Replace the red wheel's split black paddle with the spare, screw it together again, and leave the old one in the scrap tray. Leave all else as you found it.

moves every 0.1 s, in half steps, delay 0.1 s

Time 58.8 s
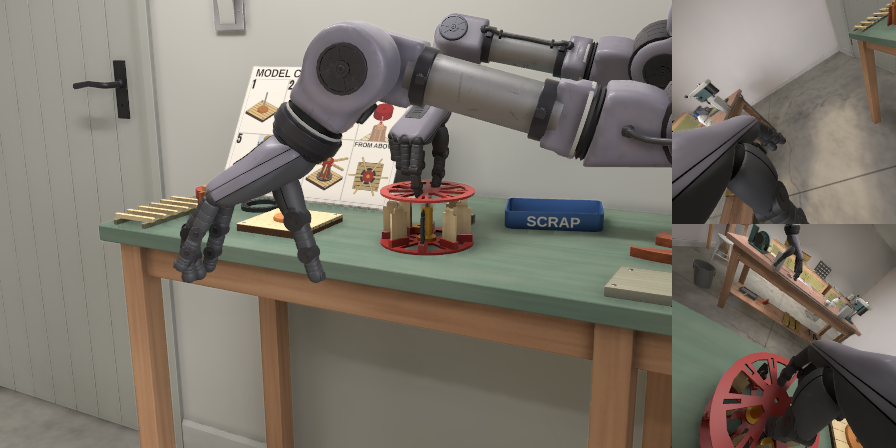C514 R534567573500600501430500428025t514516625i522569626m505544568r489540560l473538554e619519554 L479559445500600500596500472096t515512623i526395624m505394625r484394622l460398603e581524427

R498498499m500500497r500501497l500501498
hold
R500498500t503512499m500500497r500501498l500501498
hold
hold
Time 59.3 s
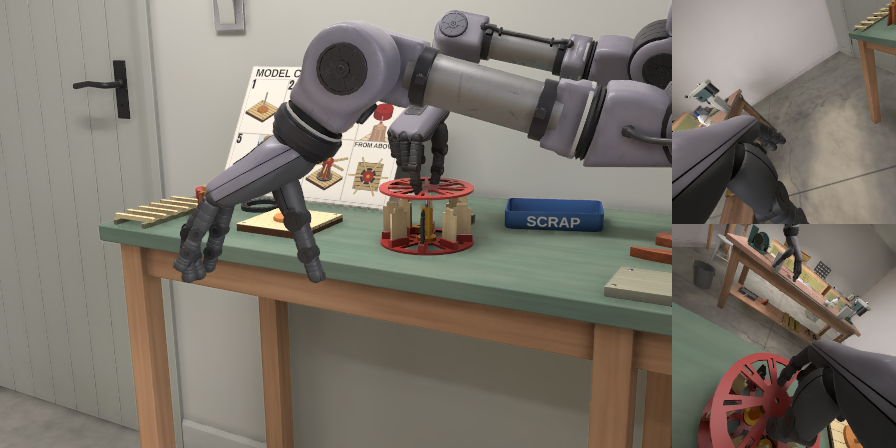C514 R534566573500600500430500428025t514516625i522569626m505544564r488542556l472539551e619519554 L479559445500600500596500472096t515512623i526395624m505394625r484394622l460398603e581524427

Rm500501499r500501500
hold
hold
R502498497
R510496490
R529496469
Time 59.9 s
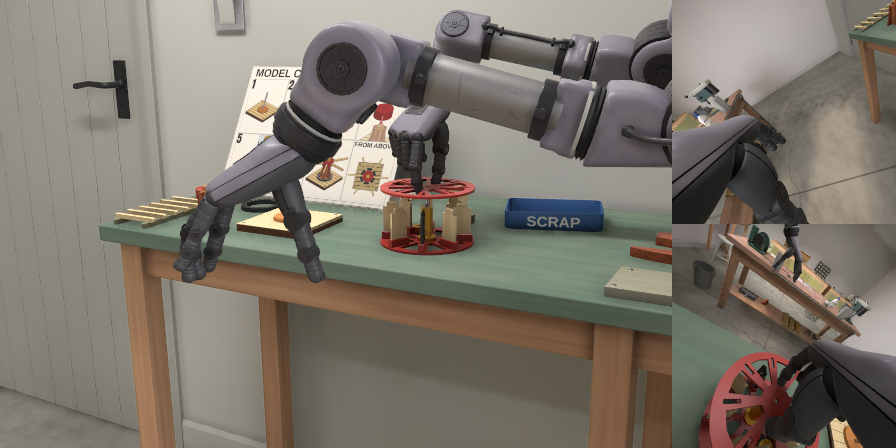C514 R535566572500600501430500428026t514516625i522569626m505545562r488543556l472540551e620520554 L479559445500600500596500472096t515512623i526395624m505394625r484394622l460398603e581524427

R548498453498500499500
R556500444
R555500446
R556500442
R560500440
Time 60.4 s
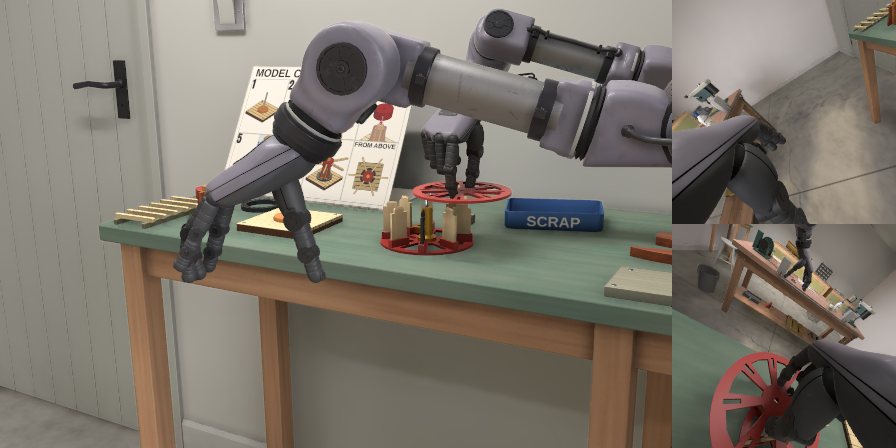C514 R549566558500600500430500428026t514516625i522569626m505545562r488543556l472540551e638526548 L479559445500600500596500472096t515512623i526395624m505394625r484394622l460398603e581524427

R561504438
R560510440
R550528450
R538546463
R518558481
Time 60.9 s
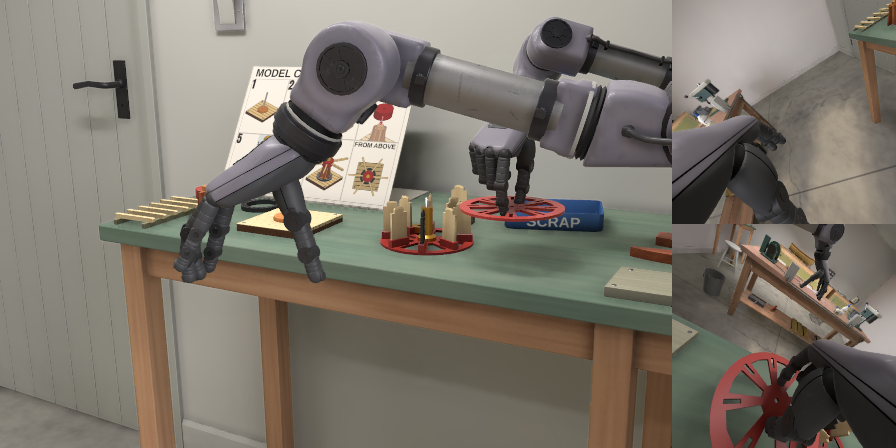C514 R564572544500600500430500428026t514516625i522569626m505545562r488543556l472540551e653529536 L479559445500600500596500472096t515512623i526395624m505394625r484394622l460398603e581524427

R505562493
R501560498
R500550500
R500534500
R499518502t500509499i499491498
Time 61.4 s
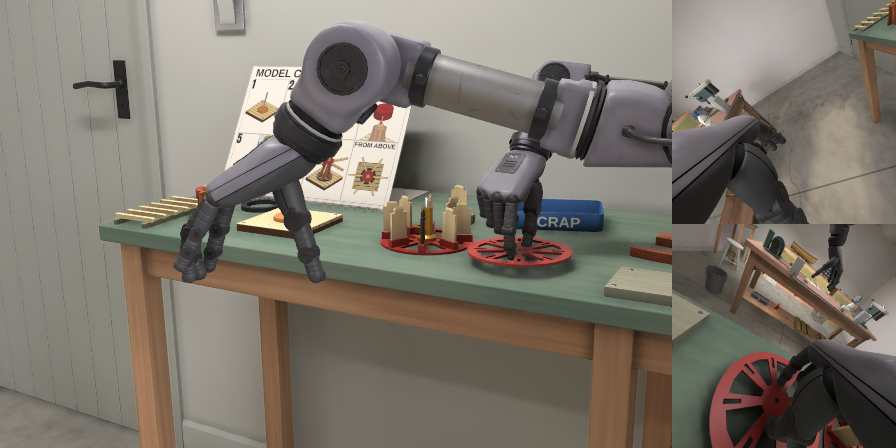C514 R564586543500600500430500428026t514516625i522569626m505545562r488543556l472540551e653530532 L479559445500600500596500472096t515512623i526395624m505394625r484394622l460398603e581524427

Rt500503500i500497500
R500500500t500499500i500501500
hold
Rt501499500i500501500
R500500500i500501500
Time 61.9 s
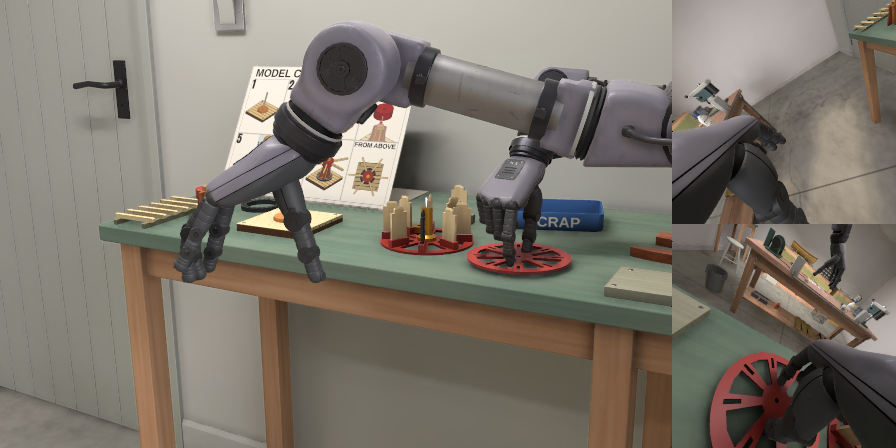C514 R564587543500600500430500428028t514515625i523571627m505545562r488543556l472540551e652530532 L479559445500600500596500472096t515512623i526395624m505394625r484394622l460398603e581524427

Rt500497500i500503500
Rt500493500i501508499m500499503r500499503l500499502
Rt500490499i501514498m500499506r500499505l500499504
Rt501490499i501512499m500500507r500499505l500499505
Rt501491500i501510500m500500506r500499505l500499505
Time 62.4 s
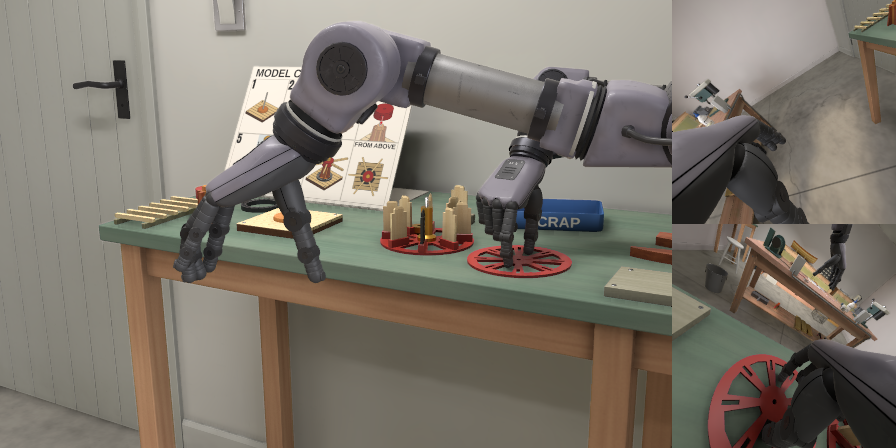C514 R564587543500600500430500428043t514506624i524583625m505544568r488542560l473539555e652530532 L479559445500600500596500472096t515512623i526395624m505394625r484394622l460398603e581524427

Ri501506500m500500506r500499504l500499504
Rr500498504l500499503
Rt500501500m500500503r500499503
Rt500502500l500500501
Rt500503499
Rt500502500
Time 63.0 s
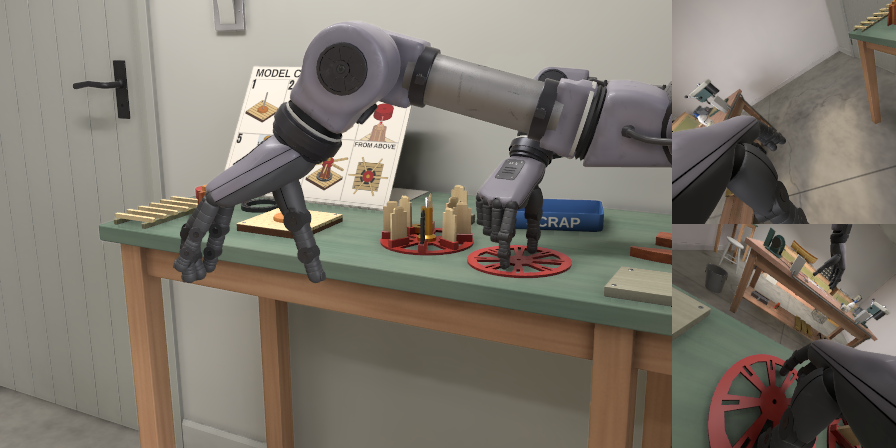C514 R564587543500600500430500428049t515503624i524589625m505544574r489540566l473538559e652530532 L479559445500600500596500472096t515512623i526395624m505394625r484394622l460398603e581524427

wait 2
R500494500t500498500i500502500
R500488500
R500486500
R500482500
R502466501
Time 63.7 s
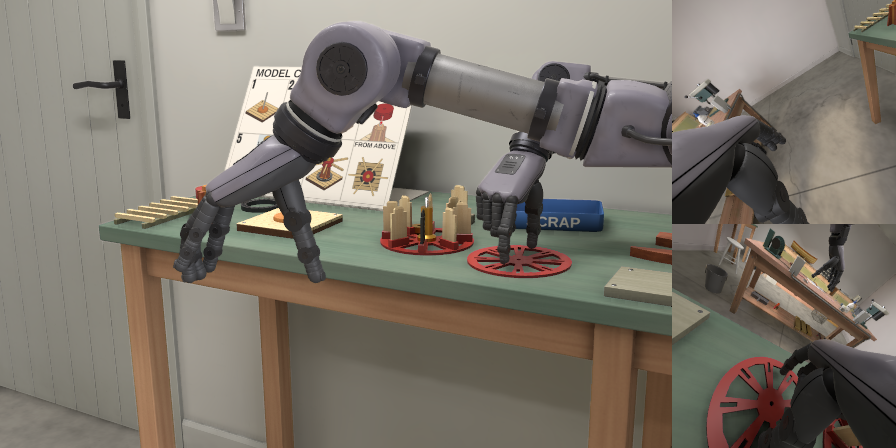C514 R564584543500600500430500428051t515501624i525591625m505544574r489540566l473538559e653530532 L479559445500600500596500472096t515512623i526395624m505394625r484394622l460398603e581524427

R499446502
R494426505
R486412512
R475418529
R462432539
